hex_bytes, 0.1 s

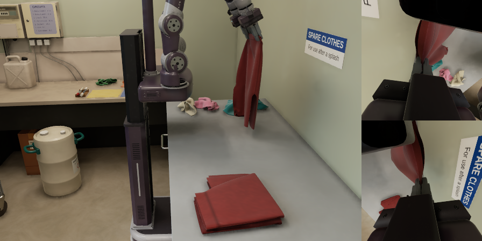R 354 219 1511, 46 89 6, 88 -46 11, 6. L 336 229 1643, 45 89 7, -88 46 -12, 7. Base. Camera 1534, -1 38 92, 100 2 0

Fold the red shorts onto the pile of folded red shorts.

800800800800800800F24800800800800800800FA5800800800
